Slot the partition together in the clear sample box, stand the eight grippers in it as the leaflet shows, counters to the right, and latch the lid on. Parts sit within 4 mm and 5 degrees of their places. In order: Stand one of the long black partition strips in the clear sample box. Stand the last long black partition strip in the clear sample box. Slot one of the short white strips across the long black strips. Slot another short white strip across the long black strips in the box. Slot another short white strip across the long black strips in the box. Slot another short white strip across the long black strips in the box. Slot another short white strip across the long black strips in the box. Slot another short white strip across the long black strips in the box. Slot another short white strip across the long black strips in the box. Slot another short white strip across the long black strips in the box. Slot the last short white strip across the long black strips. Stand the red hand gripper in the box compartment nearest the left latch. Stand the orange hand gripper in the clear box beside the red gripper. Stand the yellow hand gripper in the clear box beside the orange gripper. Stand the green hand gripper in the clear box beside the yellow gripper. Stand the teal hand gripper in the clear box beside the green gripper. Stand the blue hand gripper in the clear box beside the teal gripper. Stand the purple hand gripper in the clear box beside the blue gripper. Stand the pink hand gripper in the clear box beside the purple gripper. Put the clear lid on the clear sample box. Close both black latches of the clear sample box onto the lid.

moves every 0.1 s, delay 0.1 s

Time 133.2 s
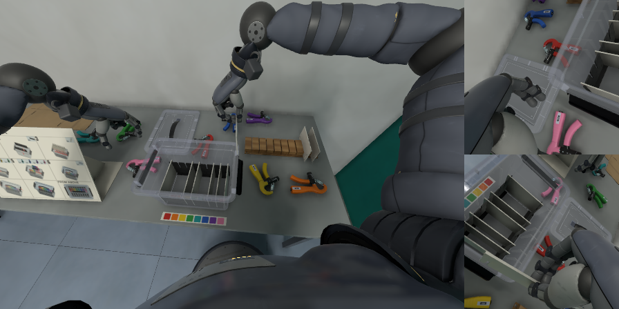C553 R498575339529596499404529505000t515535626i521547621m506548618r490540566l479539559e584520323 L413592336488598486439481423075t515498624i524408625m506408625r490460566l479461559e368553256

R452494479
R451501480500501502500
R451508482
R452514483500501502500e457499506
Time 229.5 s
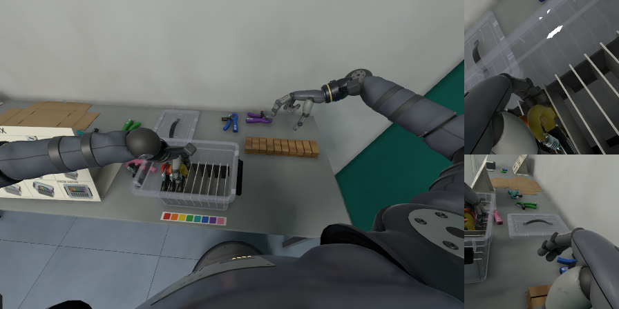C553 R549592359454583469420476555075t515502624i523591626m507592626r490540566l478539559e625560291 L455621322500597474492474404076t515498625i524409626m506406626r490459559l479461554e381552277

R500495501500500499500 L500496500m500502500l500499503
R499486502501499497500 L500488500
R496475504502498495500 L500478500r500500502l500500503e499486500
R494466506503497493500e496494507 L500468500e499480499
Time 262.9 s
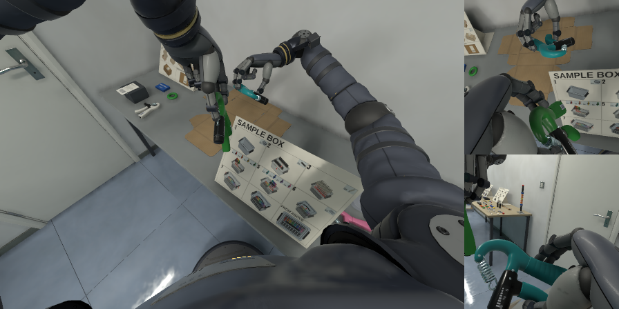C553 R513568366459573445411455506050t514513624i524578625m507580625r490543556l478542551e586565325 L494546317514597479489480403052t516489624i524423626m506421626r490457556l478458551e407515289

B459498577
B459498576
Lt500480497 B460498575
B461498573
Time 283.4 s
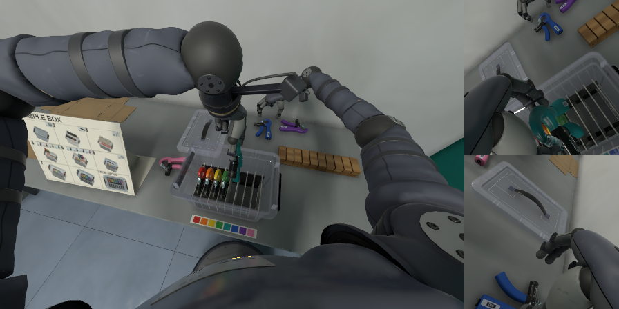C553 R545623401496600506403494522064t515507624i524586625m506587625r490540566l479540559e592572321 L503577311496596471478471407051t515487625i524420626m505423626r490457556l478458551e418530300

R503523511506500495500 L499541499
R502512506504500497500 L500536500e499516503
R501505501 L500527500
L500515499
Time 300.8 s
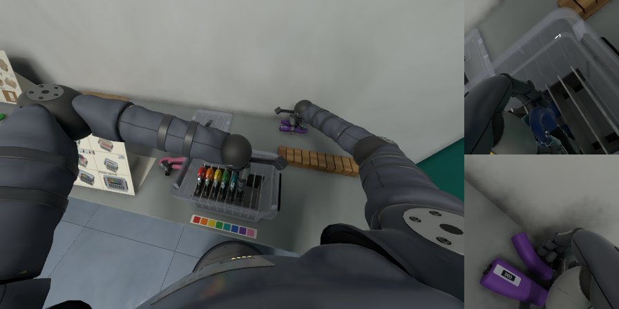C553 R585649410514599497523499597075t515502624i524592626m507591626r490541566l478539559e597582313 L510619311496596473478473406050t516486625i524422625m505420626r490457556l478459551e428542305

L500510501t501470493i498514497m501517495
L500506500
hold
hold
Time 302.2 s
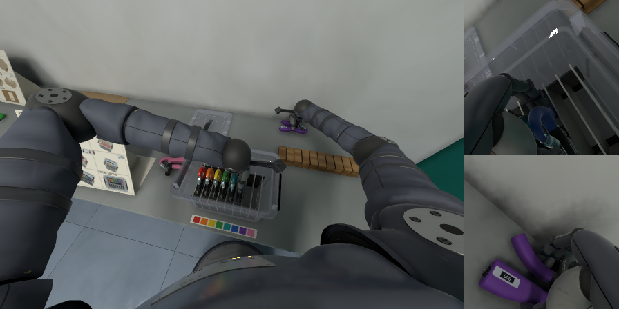C553 R585649411514599497523499597055t515508625i524577626m507579626r490541566l478539559e597582313 L510621312496596473478473406058t515491624i524419625m505417626r490457556l478459551e428544306

Rt502522497i499495499m499492498 Lt500506500i500492500m501494500r500502507l500501504
Rt501519498i500493500r500500497 L500500500t500501500m500499499
R500498500t501519497i500490499m500488498r500500497l501500498 L500499500i500501500r500500504l501500502
R500491500l501501498e504493501 L500491500t500499500r500500502
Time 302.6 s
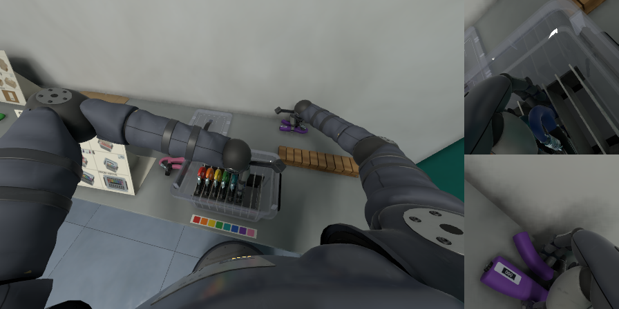C553 R585649411514599497523499597052t515513624i523580625m506580625r490541563l479540556e597582313 L510621312496596473478473406077t515499624i524407625m506408626r490460562l478460556e428544306

R499482499500500501500r500500497l500501498 L500481500r500500502l500500502
R495475497499502503500r500500497l500500498 L499471499r500500502l500500502
R489470493498505505500 L499463499r500500502
R483466490496509508500t500520497r500501497l500500498 L499457500502499499500e495474495
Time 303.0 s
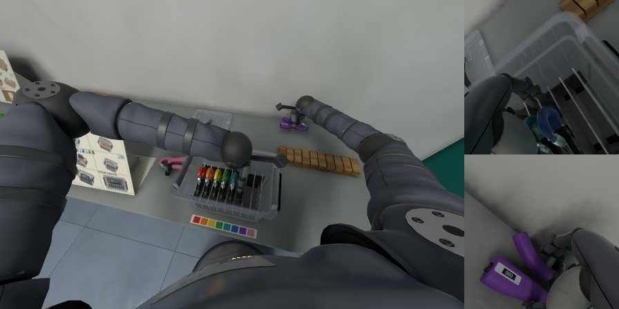C553 R583642410511599496525501597052t515513624i524579625m507580625r490541559l479540554e600578313 L510612312496596473478473406075t515498624i524408625m506408625r490459565l478460558e426537304

R479463487495512511500 L497456502505498497500e492473493
R477463486495513512500 L492464509510496495500l501501501e485478491
R477465486494513511500r499501498l500501499 L488474516514495493500
R478468487494513511500 L485482521516494492500
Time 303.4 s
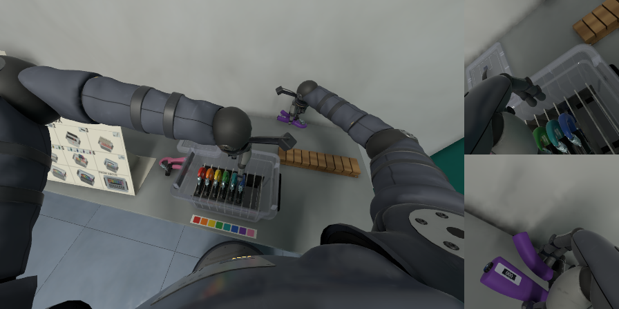C553 R573627404494599489541512590052t515513624i524579625m507580625r490541557l479540552e602574314 L508595315503599484481485403075t515498624i524408625m506408625r490460566l479461559e420528301

R478470487494513512500 L484488522516494492500
R479472487495513512500 L485493520516495492500
R479473487495513512500 L487495518516495493500
R479474487494513512500 L488495518516495493500
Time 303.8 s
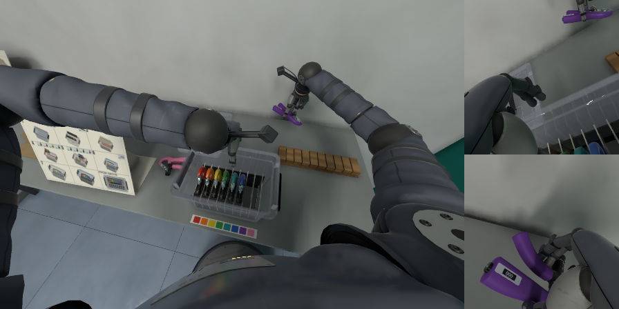C553 R564614398474595485554527579052t515513624i524579625m507580625r490542556l478541551e601572315 L502590325515598509489511401075t515498624i524408625m506408625r490460566l479461560e411530298

R479475487494513511500 L488495517517496492500
R479477487495513511500 L488495516517496492500
R479477486495513511500 L489494516517496493500e489512497
R479477485494513512500 L491493515517496493500e492512498
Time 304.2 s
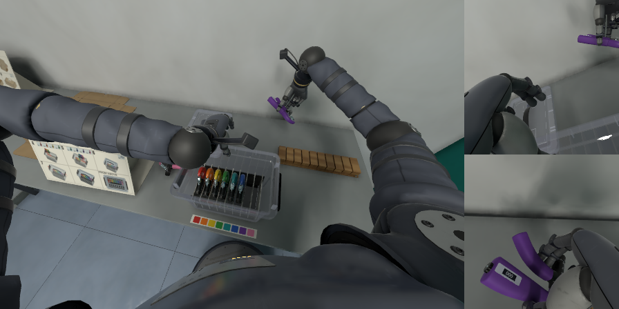C553 R554603392455588485563543565052t515513624i524579625m507580625r490542556l478541551e600571316 L497588334525591534498536407075t515498624i524408625m506408625r490460566l479461560e405535296

R479477486494513512500 L492492514517497492500e491515497
R479478486495513511500e499497502 L494491512517497492500
R478477485495513511500 L496489510517497493500
R478477483495513511500 L501486505517497492500
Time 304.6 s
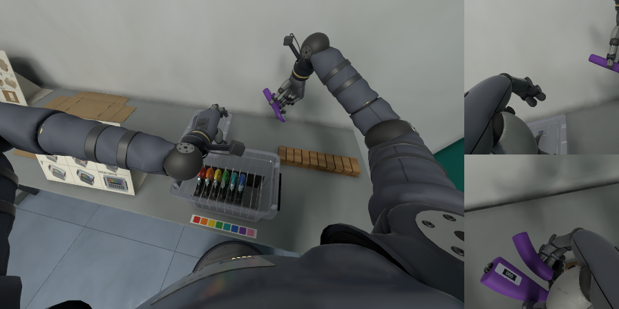C553 R545594387440579489565557550052t515513624i524579625m507580625r490542556l478541551e599570317 L494584340531578554507555417075t515498624i524408625m506408625r490460566l479461560e403540295

R477477483495513512500 L505484501517497492500
R477477482495513512500e501495501 L509484497517497492500e514513509
R476476481495513511500e504491500 L510485495517497492500e518512510
R475475480495513511500 L511484492517498492500
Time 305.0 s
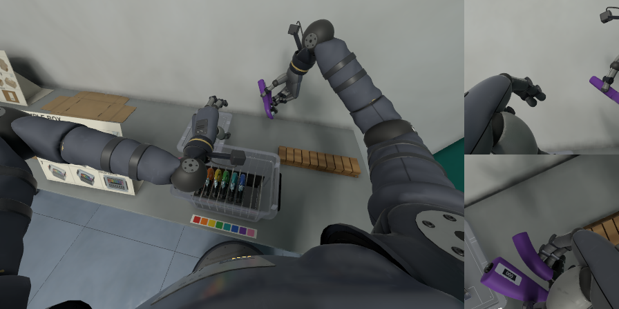C553 R533582379424565498562573530052t515513624i524579625m507580625r490542556l478541551e600569317 L497576341537555575520574436075t515498624i524408625m506408625r490460566l479461560e408548299

R473475479495513512500 L512485491517498492500e518521508
R473475478495512511500 L512485491516498493500e517526506
R475477479496511509500e497495504 L511486492515498493500e514528503
R481481484497508507500e501490502 L508489494511499494500e510523501
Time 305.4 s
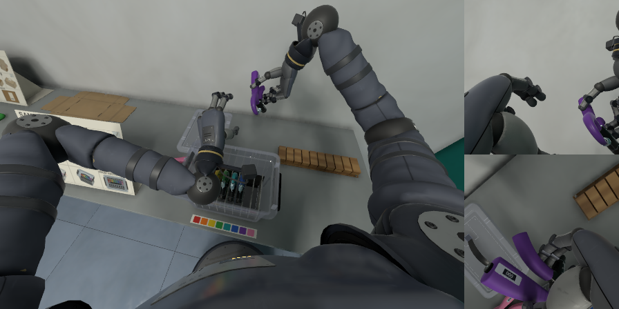C553 R521571370415552510553584513052t515513624i524579625m507580625r490542556l478541551e598568318 L502568338540531587530585456075t515498624i524408625m506408625r490460566l479461560e415558301

R487488489498505505500e501493501 L505494496507499496500e506516500
R494494495499503503500 L503497498504500498500e503508500
hold
hold
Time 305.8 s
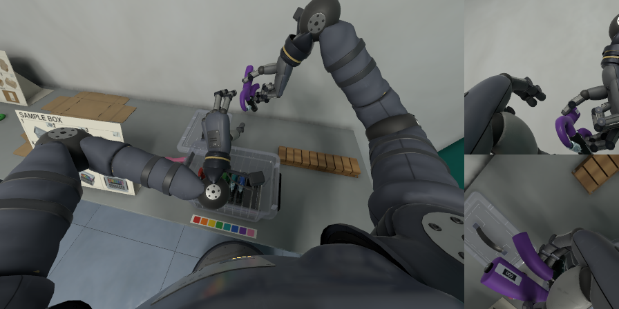C553 R516566366413547515549587507052t515513624i524579625m507580625r490542556l478541551e598566319 L504565337540520589535587465075t515498624i524408625m506408625r490460566l479461560e416562301

hold
L502501507500500502500e498506498
L505502516500501503500e496509497
L507503521500502503500e499506498
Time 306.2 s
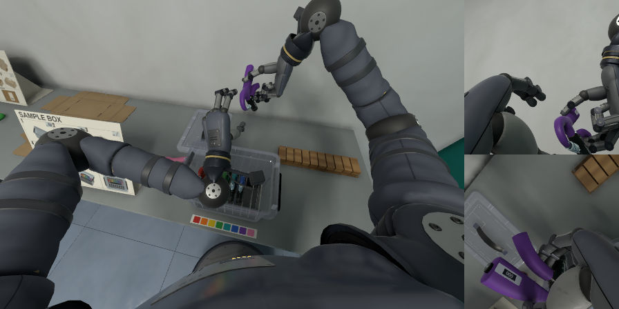C553 R516566366413547515549587508052t515513624i524579625m507580625r490542556l478541551e598566319 L505565339540521589534587465075t515498624i524408625m506408625r490460566l479461560e416564301

R500500500 L509504522e503501501
L510504521500501501500e507498503
L509504518500500501500
L507503514
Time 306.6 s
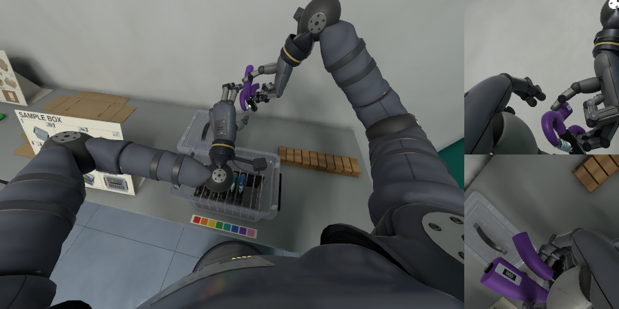C553 R516567366413547515549587507052t515513624i524579625m507580625r490542556l478541551e598566319 L508567348541522589531588464075t515498624i524408625m506408625r490460566l479461560e417565301

L505503510
hold
L500500501
hold
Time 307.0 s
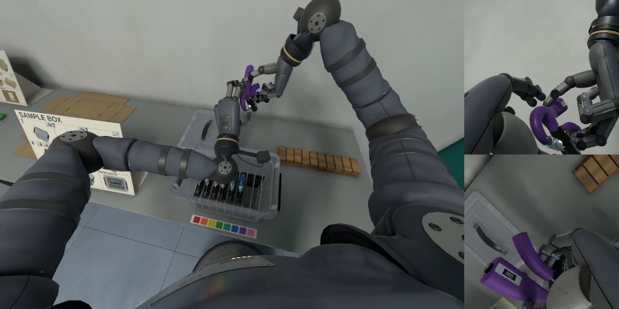C553 R516567366413547515549587507052t515513624i524579625m507580625r490542556l478541551e598566319 L510568352541522589531588464075t515498624i524408625m506408625r490460566l479461560e419565302

hold
Lt500492500i500509500m500509500
Lt500488500i500512500m500512500
Lt500489500i500512500m500512500
Rt502519498r500501500 Lt500489500i500512500m500512500
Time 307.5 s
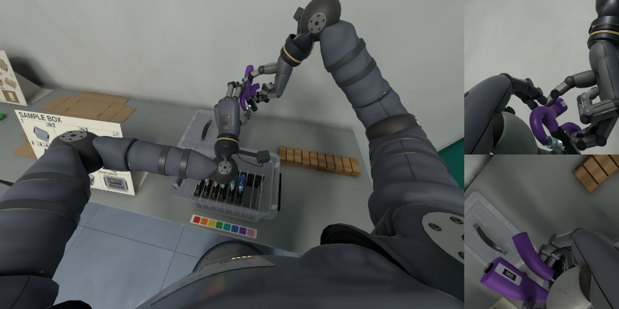C553 R516567366413547515549587507052t515513624i524579625m507580625r490542556l478541551e598566319 L510568352541522589531588464056t515490625i524418625m506418625r490460566l479461560e419565302

Lt500503500m500512500
Lt500496500i499502500m500501500
Lt501482498i498505499m500503498r500500497l500499498
Lt502469495i498508498m500506497l501500497
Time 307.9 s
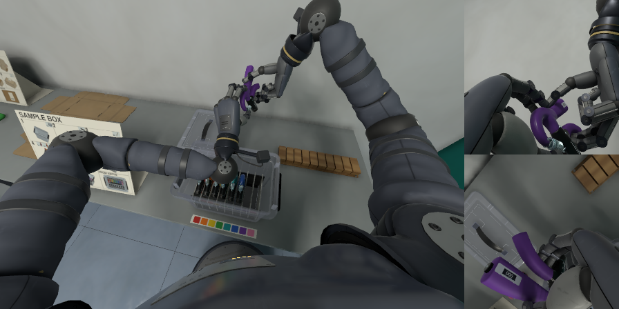C553 R516567366413547515549587508052t515513624i524579625m507580625r490543556l478541551e598566319 L510568352541522589531588464054t515490625i524421626m506422625r490460566l479461559e419565302

Lt502469494i499512498m500511497r500500497
Lt502470494i499517497m500516496r500500497l501500497
Li498518497r500500497
Ll500500498
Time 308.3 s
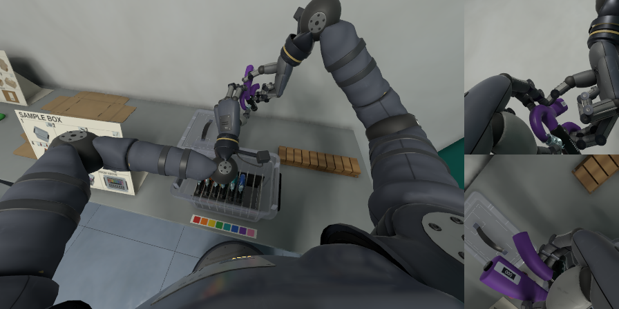C553 R516566366413547515549587507052t516513624i524579625m507580626r490543556l478541551e598566319 L510568352541522589531588464050t515487624i525421625m505422625r490460562l479461555e419565302

Rt499520497m499489498 Lr500500497l500500498
Rt500510499i500495500m500495499
Rt501500500i500499500m500499500 Lr500499497l500499498
Rt500498500i500501500m500501500
